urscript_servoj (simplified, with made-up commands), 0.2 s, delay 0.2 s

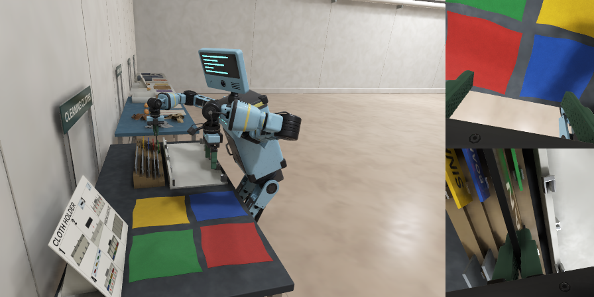R joints 126 50 -102 91 -81 89 -51, 538 -310 185, 0 0 -100, -100 -2 0, 5. L joints 47 110 -8 112 114 -99 18, 329 500 311, 0 0 -100, 0 -100 0, 110. Torso joints 443. Base. Camera 547 1519 743, -24 -91 -34, -97 24 4
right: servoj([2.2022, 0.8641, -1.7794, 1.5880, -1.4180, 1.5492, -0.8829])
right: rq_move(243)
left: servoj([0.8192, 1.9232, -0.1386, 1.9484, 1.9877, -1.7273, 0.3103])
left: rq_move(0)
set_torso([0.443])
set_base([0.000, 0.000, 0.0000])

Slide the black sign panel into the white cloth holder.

right: servoj([2.2166, 0.8808, -1.7923, 1.8218, -1.4161, 1.5165, -0.6694])
right: rq_move(255)
left: servoj([0.8111, 1.9195, -0.1404, 1.9504, 1.9828, -1.7234, 0.3122])
set_torso([0.445])
